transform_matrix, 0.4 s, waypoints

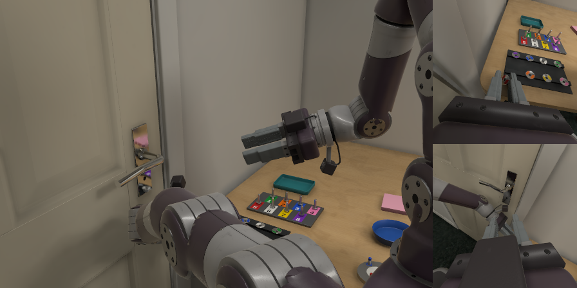R 403 -295 242, 88 36 -32, 46 -82 33, 34. L 523 -314 18, -3 -85 -52, -100 3 0, 18. Camera 91 386 560, 46 -81 -38, -87 -49 -2
right matrix: 0.139 0.460 0.877 0.403 0.438 -0.823 0.362 -0.295 0.888 0.334 -0.315 0.242; gripper: 0.034
left matrix: -0.020 -0.999 -0.027 0.523 -0.523 0.033 -0.851 -0.314 0.852 -0.003 -0.524 0.018; gripper: 0.018

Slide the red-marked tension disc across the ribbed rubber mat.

left matrix: -0.020 -0.999 -0.027 0.523 -0.524 0.034 -0.851 -0.312 0.852 -0.003 -0.524 0.018
